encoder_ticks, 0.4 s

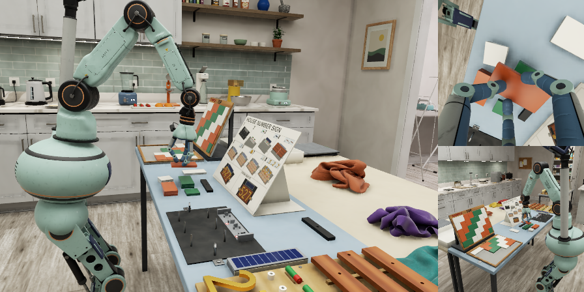R joints 24 26 120 1 35 -13, 333 -164 893, -14 2 -99, 97 -20 -15, 34, tips 0 -16 142, 28 9 146, -28 9 146. Torso joints 290. Base. Camera -56 -1372 1232, 41 89 -21, 91 -41 3
2316,2347,3416,2059,2449,1899,34,0,-16,142,28,9,146,-28,9,146,290,0,0,2048

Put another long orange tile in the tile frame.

2133,2329,3443,2082,2436,2051,20,0,-16,142,10,6,140,-10,6,140,290,0,0,2048
